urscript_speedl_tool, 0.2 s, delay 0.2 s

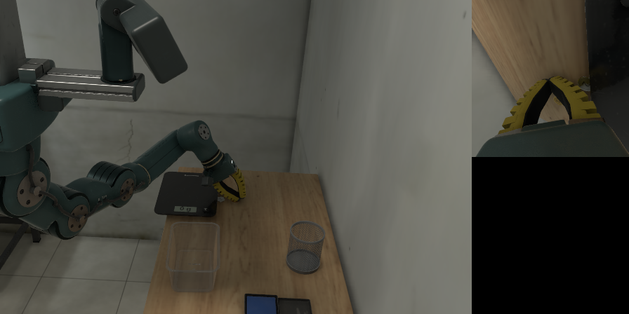R 53 761 1129, 57 82 -1, -82 57 2, 0. Base. Camera 775, 3 49 87, 100 -5 0

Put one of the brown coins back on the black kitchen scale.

speedl(in_tool([0.005, 0.009, 0.008, 0.00, 0.00, 0.00]), a=5)
rq_move(255)
set_base([0.000, 0.000, 0.00])
